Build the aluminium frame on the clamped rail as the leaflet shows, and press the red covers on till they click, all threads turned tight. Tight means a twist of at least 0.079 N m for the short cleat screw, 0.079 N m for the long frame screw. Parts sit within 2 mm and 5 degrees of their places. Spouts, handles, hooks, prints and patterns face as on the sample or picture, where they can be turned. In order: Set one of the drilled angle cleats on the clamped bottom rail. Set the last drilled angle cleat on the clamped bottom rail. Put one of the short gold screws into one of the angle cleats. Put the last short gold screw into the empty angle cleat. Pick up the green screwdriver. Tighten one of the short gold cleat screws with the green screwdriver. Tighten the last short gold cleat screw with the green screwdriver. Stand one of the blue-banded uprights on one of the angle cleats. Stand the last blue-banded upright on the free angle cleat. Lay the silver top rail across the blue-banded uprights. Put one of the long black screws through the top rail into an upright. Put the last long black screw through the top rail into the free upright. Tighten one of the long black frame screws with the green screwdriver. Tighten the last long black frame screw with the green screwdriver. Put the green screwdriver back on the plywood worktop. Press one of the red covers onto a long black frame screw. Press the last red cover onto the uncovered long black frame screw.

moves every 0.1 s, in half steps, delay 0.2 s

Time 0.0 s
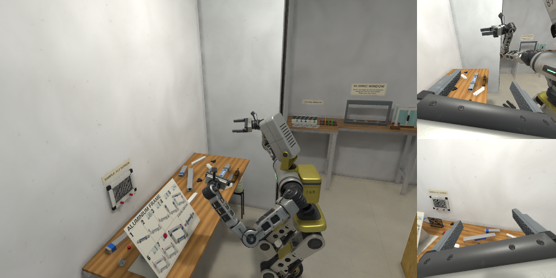C523 R535653665402507520517474595110e605706695 L509683559531507595591527468110e536731483

hold
E510505
E536518
E568533
E594546
E601550
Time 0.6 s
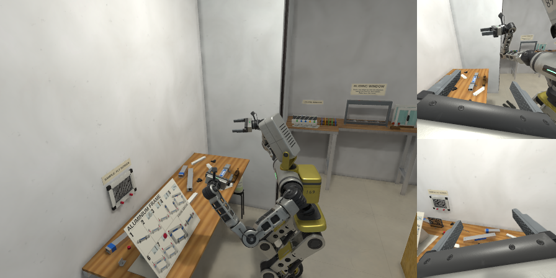C523 R535653665402507520517474595110e605706695 L509683559531507595591527468110e536731483

E587543
E556527
hold
hold
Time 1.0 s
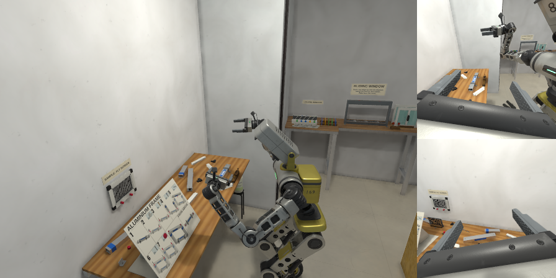C523 R535653665402507520517474595110e605706695 L509683559531507595591527468110e536731483

hold
hold
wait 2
R500490500 L499502492498496498460
R500476500 L500506480498492498460
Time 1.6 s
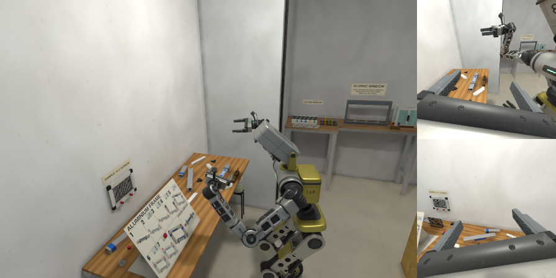C523 R535653665402507520517474595110e605706695 L509683559531507595591527468110e536731483

R502454500 L502512462496488496460
R502436500 L500520446493482493460
R502418502e609374468 L500524428491476491460
R500406500e582380457 L501528415487472489486
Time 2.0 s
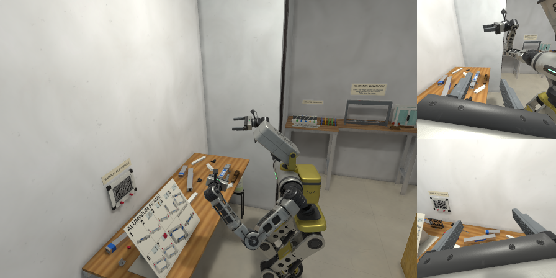C523 R535646665402507520517474595110e620691695 L509684553524509597594524474047e541732476

R498408496e546400457 L498532410487468489500
R500422496 L498532408487468489500
R502446498 L500532407487470489500
R500466500 L500532407487470489500
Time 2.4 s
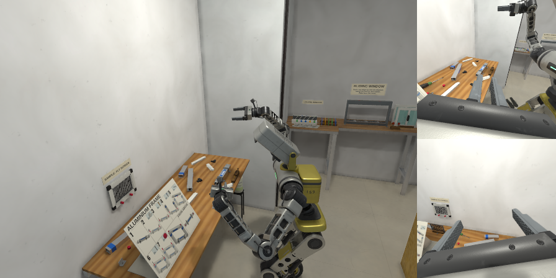C523 R535626665402508520517474595110e632669686 L509691534503517599599515495018e557733459

R500484502 L500532407487468487500e577492453
L500532407487468487500
L500532405487468489500
L500534405487468489500
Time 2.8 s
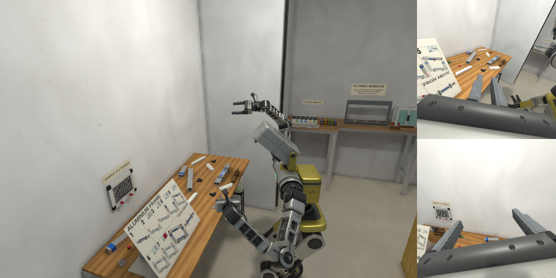C523 R535620665402507520517474595110e633665684 L509698514481527595598506518018e573731448

L499534403487468487500
L499534403487468487500
L501534401487468489500
L501534401487468489500
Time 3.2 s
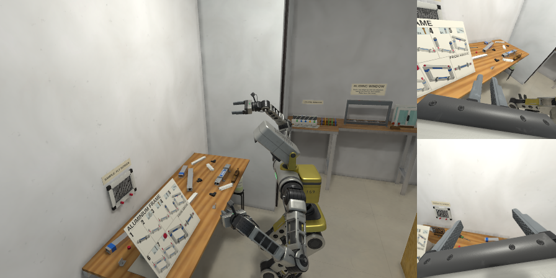C523 R535620665402507520517474595110e633665684 L509705493462538584591501540018e585732446

L501534401487468487500
L501534401489468487500
L501534401489468487500
L503534403487470489500
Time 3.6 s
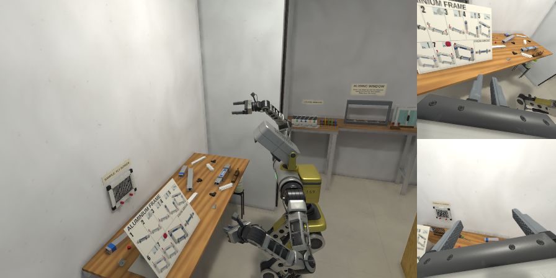C523 R535620665402507520517474595110e633665684 L509712472447549569579499561018e591734445

L503528415487474491500
L503524431491478491500
L501516454493484493500
L501510472496490496500
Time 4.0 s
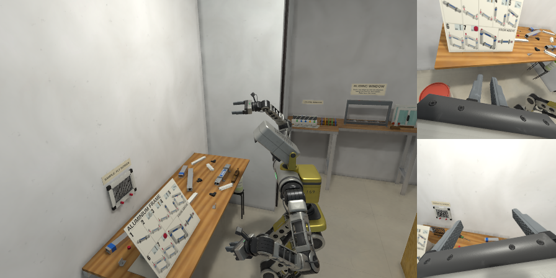C523 R535620665402507520517474595110e633665684 L510719451438559551563499578018e594734445

L500504486
L500502496500498500500
hold
hold
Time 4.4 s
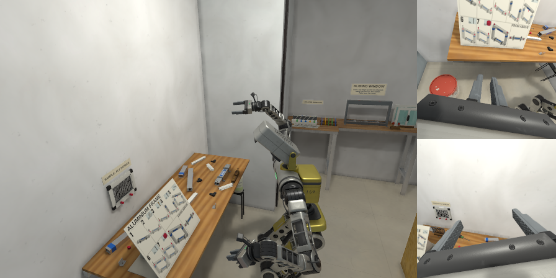C523 R535620665402507520517474595110e633665684 L510720447436561547559500580018e594733445

hold
B500500506
B500500516
B500500527
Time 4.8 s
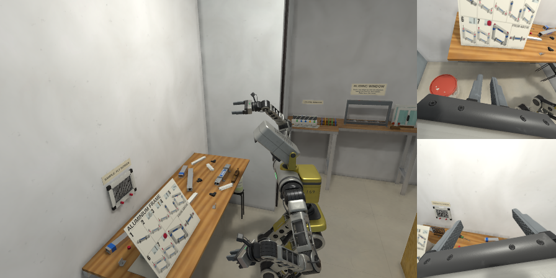C523 R535620665402507519517474595110e632665684 L511720446436561546559500581018e595733445

R498500498 L502500498 B500500537
B500500547
L502500498 B500500556
B500500563
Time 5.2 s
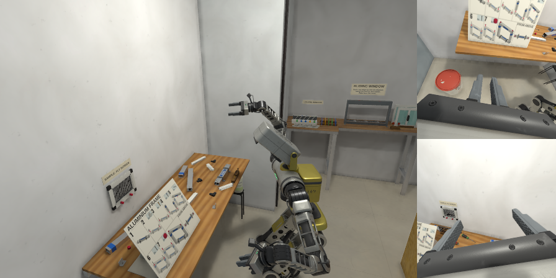C523 R524620655401507509506474596110e619665685 L524720435431561539550500587018e608734443

R500500498 B500500569
B500500574
B500500577
L502500500 B500500579
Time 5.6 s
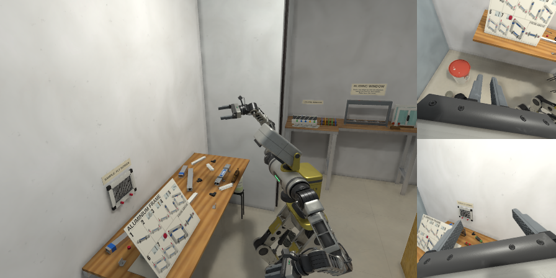C523 R505620631401507485484474595110e594665683 L558720417424561522528500596018e633734444

B500500579
B500500577
B500500573
B500500568
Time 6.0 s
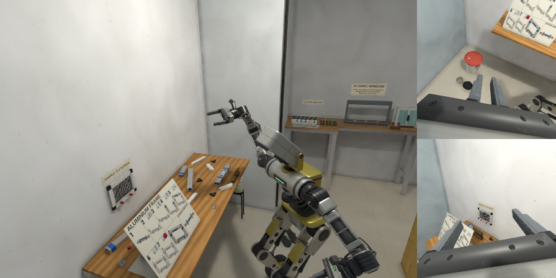C523 R494620606407507465464474590110e567665674 L590720408421561506507500600018e661734452

L498500499 B500500561
B500500553
B500500545
B500500536
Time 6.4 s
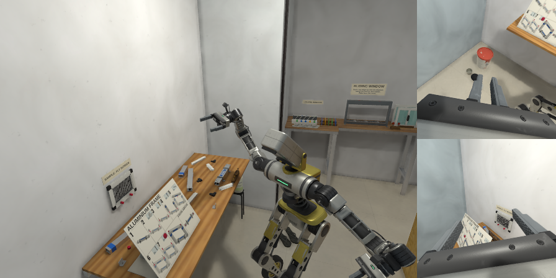C523 R488620582415507448448474581110e547665663 L620720406421561491488500599018e682734462

R500500503 L497500500 B500500525
B500500513
L497500500 B502500504
R499500502 B509500500
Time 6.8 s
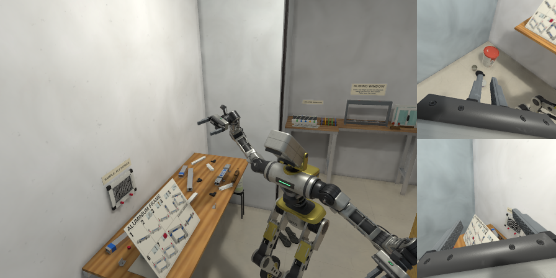C523 R487620572420507441441474577110e539665657 L632720407422561484480500598018e690734468

B521500499
B533500500
B542500500
B550500500
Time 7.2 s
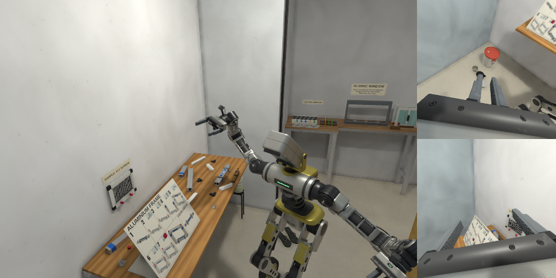C523 R482620567420507441441474577110e533665652 L626720401422561484480500598018e684733462

B557500500
B563500500
B565500500
B565500501
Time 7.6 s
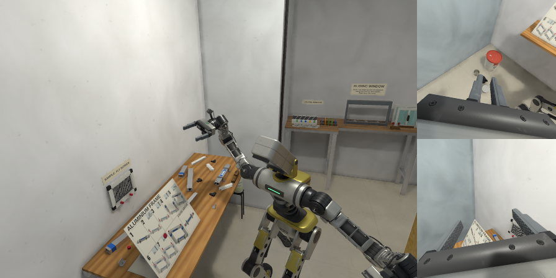C523 R463620551420507441441474577110e515665636 L608720385422561485480500598018e666733446

B564500501
B561500500
B555500500
B547500500
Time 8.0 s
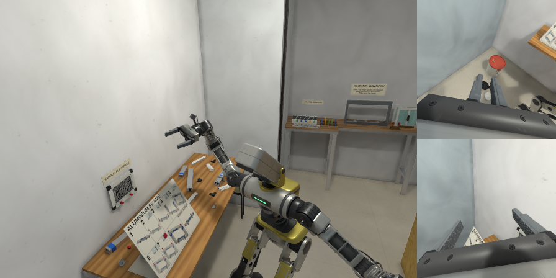C523 R439620530420507441441474577110e494665617 L584720365423561485480500598018e645733428

B538500500
B528500500
B517500500
hold
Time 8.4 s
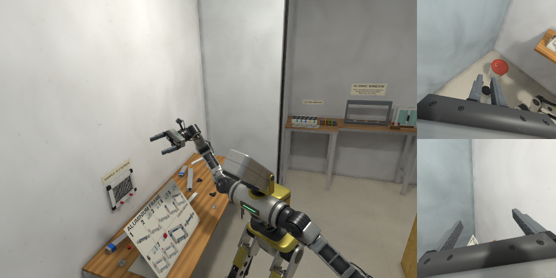C523 R428620519420507441441474577110e481665605 L573720354423561485480500598018e632733416

B501500500
hold
B502500500
B504500500
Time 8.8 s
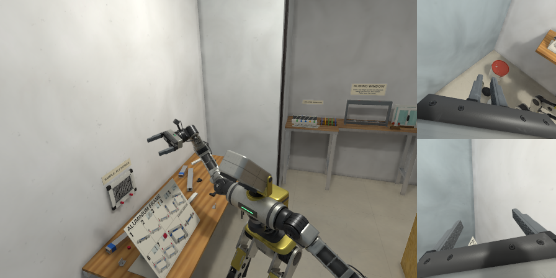C523 R428620519420507441441474577110e479665604 L572720354422561484480500598018e630733415

B505500500
B506500500
B506500500
B507500500
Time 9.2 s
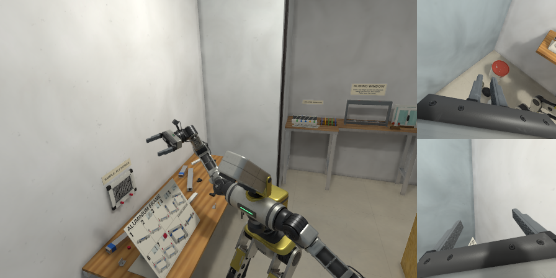C523 R426620518420507441441474577110e478665603 L571720353422561484480500598018e629733414

B508500500
B508500500
B508500500
B509500500
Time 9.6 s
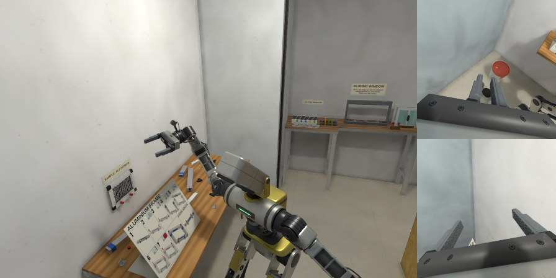C523 R424620516420507441441474577110e476665601 L568720351423561484480500598018e627733412

B510500500
B510500500
B510500500
B511500500
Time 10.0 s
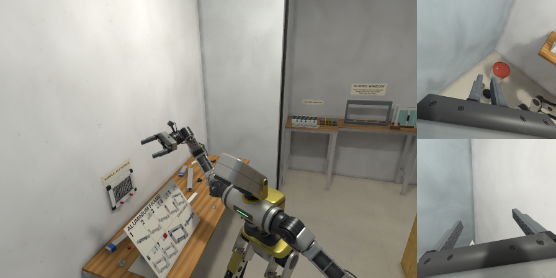C523 R420620513420507441441474577110e472665598 L565720348422561484480500598018e623733409

B511500500
B511500500
B510500500
B510500500
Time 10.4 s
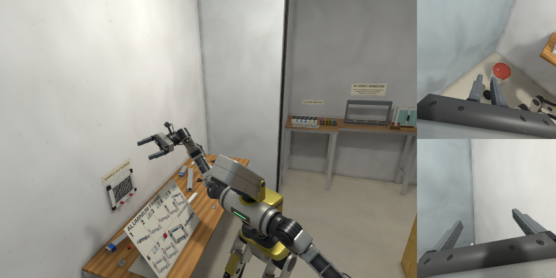C523 R417620510420507441441474577110e469665595 L561720344422561484480500598018e620733406

B510500500
B511500500
B510500500
B509500500
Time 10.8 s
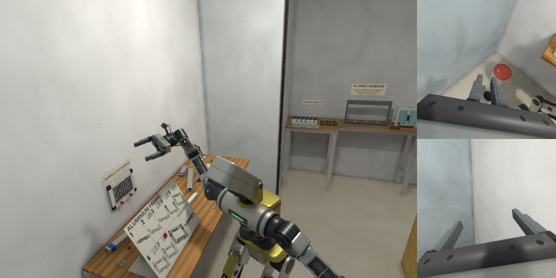C523 R413620507420507441441474577110e466665592 L558720341422561484480500598018e616733403

B509500500
B509500500
B508500500
B507500500
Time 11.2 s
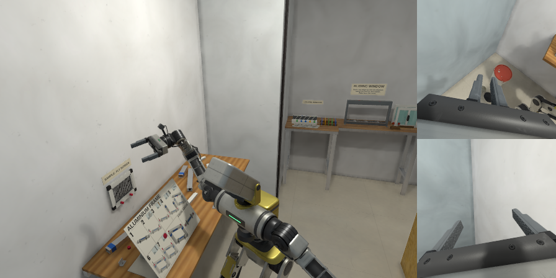C523 R411620504420507441441474577110e462665589 L555720339423561484480500598018e613733400

B506500500
B505500500
B504500500
B504500500
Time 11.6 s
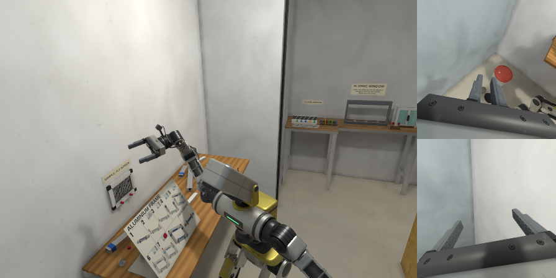C523 R409620503420507441441474577110e460665588 L553720337423561484480500598018e611733398

B503500500
B502500500
hold
hold
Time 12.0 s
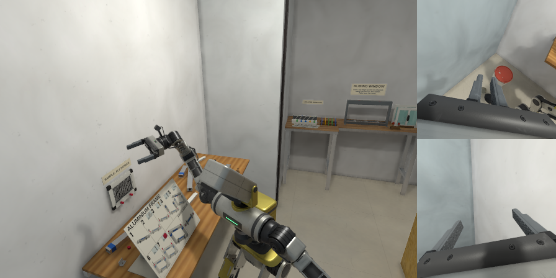C523 R408620502420507441441474577110e459665587 L552720336423561484480500598018e610733397

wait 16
B500500497
B499500489
B499500477
R500500503 L499500502 B498500465
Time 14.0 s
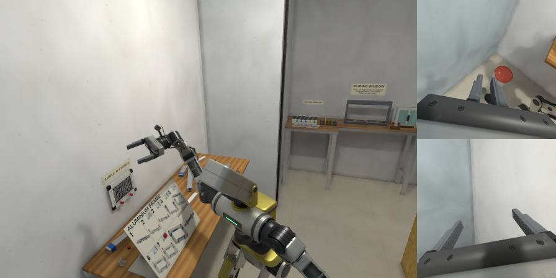C523 R408620505418507443443474578110e461665588 L549720336422561486482500598018e609733397

L497500500 B498500454
B497500444
B497500436
R501500503 L498500499 B497500430
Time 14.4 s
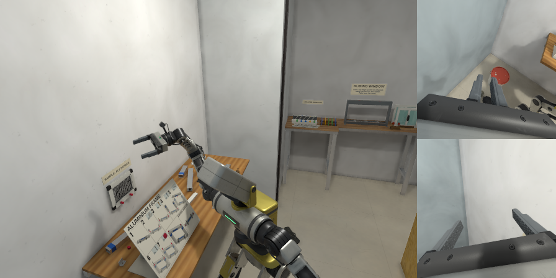C523 R412620525411507456455474586110e475665598 L526720337421561498497500600018e596733388

B496501426
B496501424
B496500424
B497500425
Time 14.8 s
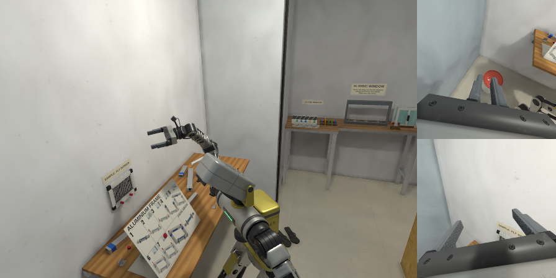C523 R422620550404507474473474593110e500666610 L496720343422561514517500599018e573733379

L499498502 B497500429
B497500435
B497500443
L502500498 B497500452
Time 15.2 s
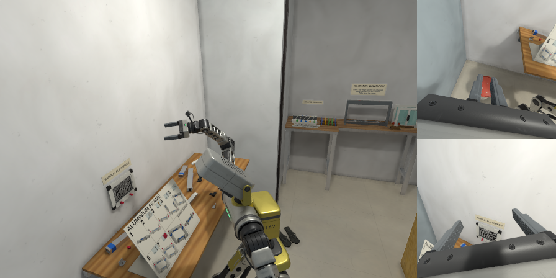C523 R439620576400507497496474596110e527666616 L463720358428561532540500592018e548733374

R498500498 B498500463
B499500475
R498500498 B500500487
R498500498 L502500498 B500500493
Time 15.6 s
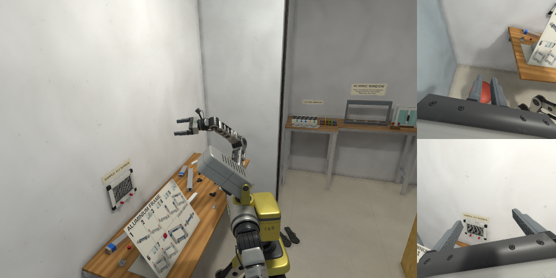C523 R448620586400507507505474596110e542665617 L451720366431561538549500587018e535733375

B501500488
B503500475
L498502502 B506500460
R500500502 B507500449
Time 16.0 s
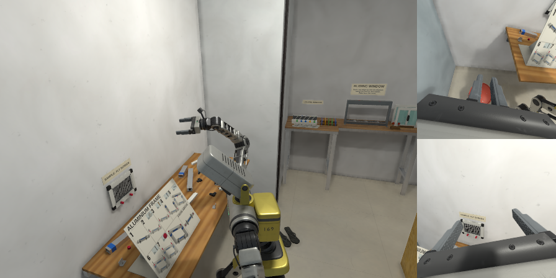C523 R452620591401507513511474596110e547665616 L443720371433561542554500584018e529733375

L498500502 B508500440
R502500502 B509499432
L498498502 B510499427
B510499426
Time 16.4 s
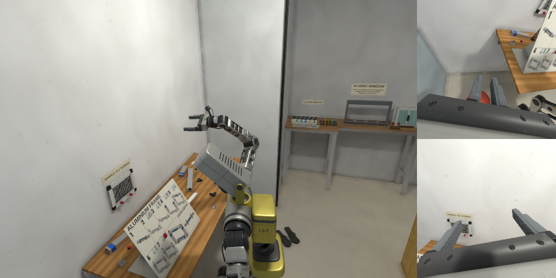C523 R466620604404507529526474593110e565665614 L420720389441561553567500575018e504733379

R502500499 L500500500 B509500427
B509500429
B508499435
B507499444
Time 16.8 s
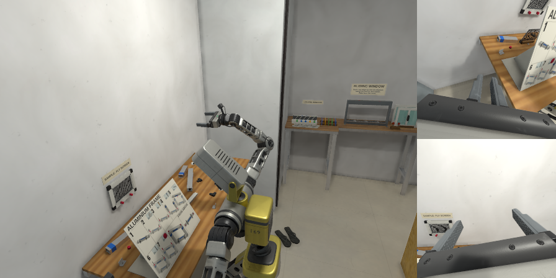C523 R488620619413507549546474585110e586666606 L395720419454561564581500558018e475733391

R498500501 B506500454
L501500497 B505500466
B503500479
R500500500 L501500497
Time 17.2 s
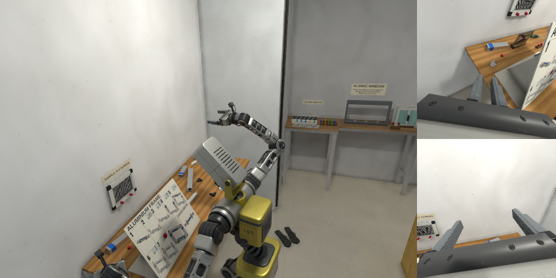C523 R503620625421507561558474577110e599665599 L383720442464561570589500546018e458733402

R499500498 L502500496
hold
hold
hold
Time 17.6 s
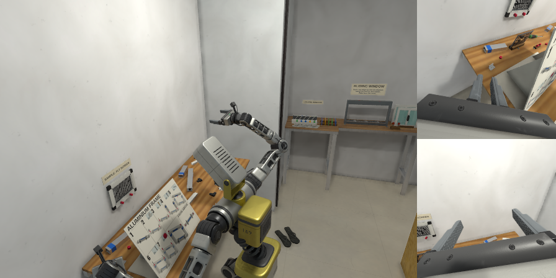C523 R504620626422507562559474577110e600665598 L382720443465561571590500545018e456734403

hold
L496506505500504500500
L490512514500508500500
L480522528500512500500
L473532542498520501500
